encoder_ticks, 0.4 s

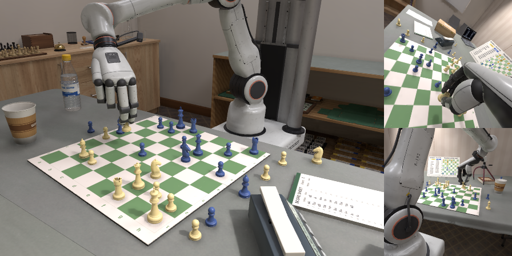R joints 26 16 91 10 93 -128, 578 -102 104, -1 0 -100, 42 91 0, 8, tips 21 50 176, 34 79 178, 8 80 178, -14 58 82, -31 58 74. Torso joints 268. Base. Camera 1100 576 415, -71 -59 -38, -64 77 2
2340,2226,3087,2163,3104,586,8,21,50,176,34,79,178,8,80,178,-14,58,82,-31,58,74,268,0,0,2048

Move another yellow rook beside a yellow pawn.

2262,2356,2904,2172,3091,682,0,22,56,175,33,76,177,8,78,177,-14,60,80,-30,59,73,268,0,0,2048
